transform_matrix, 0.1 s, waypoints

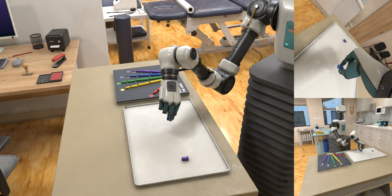R 568 -192 853, 15 -11 -98, 55 84 -1, 0, tips 15 36 124, 16 55 126, 6 44 67, -10 40 59, -21 40 54. Base. Camera 1148 429 1458, -52 -68 -52, -77 63 -6
matrix: -0.824 0.547 0.148 0.568 0.537 0.837 -0.105 -0.192 -0.182 -0.007 -0.983 0.853; gripper: 0.000; thumb: 0.015 0.036 0.124; index: 0.016 0.055 0.126; middle: 0.006 0.044 0.067; ring: -0.010 0.040 0.059; little: -0.021 0.040 0.054
base: 0.000 0.000 0.000

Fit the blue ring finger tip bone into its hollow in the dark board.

matrix: -0.838 0.526 0.145 0.553 0.518 0.851 -0.089 -0.251 -0.170 0.000 -0.985 0.862; thumb: 0.016 0.046 0.121; index: 0.018 0.044 0.122; middle: 0.006 0.044 0.065; ring: -0.010 0.041 0.057; little: -0.021 0.041 0.052
base: 0.000 -0.001 0.001
